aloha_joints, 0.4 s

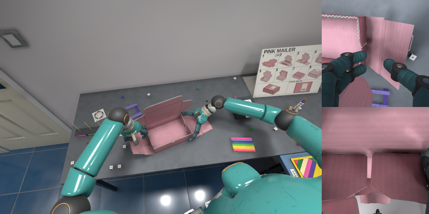R joints 57 36 -52 82 92 -55 -145, 493 12 30, 2 72 -69, -100 -2 -5, 126, tips 0 -92 135, 12 74 147, -12 79 142. L joints 72 71 -59 98 94 -82 -47, 486 276 142, 4 -15 -99, -2 99 -15, 25, tips 0 21 145, 12 -21 147, -12 -21 147. Torso joints 478. Base. Camera 146 251 848, 54 -16 -83, -36 -93 -5
[1.259, 1.246, -1.023, 1.709, 1.633, -1.432, -0.820, 0.20, 0.000, 0.021, 0.145, 0.012, -0.021, 0.147, -0.012, -0.021, 0.147, 0.991, 0.629, -0.903, 1.440, 1.613, -0.968, -2.525, 1.00, 0.000, -0.092, 0.135, 0.012, 0.074, 0.147, -0.012, 0.079, 0.142, 0.478, 0.000, 0.000, 0.000]

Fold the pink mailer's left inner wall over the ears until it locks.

[1.079, 1.401, -0.926, 1.550, 1.797, -1.332, -1.188, 0.09, 0.000, 0.016, 0.144, 0.012, -0.016, 0.146, -0.012, -0.016, 0.146, 0.988, 0.627, -0.905, 1.438, 1.609, -0.963, -2.528, 1.00, 0.000, -0.084, 0.139, 0.012, 0.056, 0.152, -0.012, 0.078, 0.143, 0.478, 0.000, 0.000, 0.000]
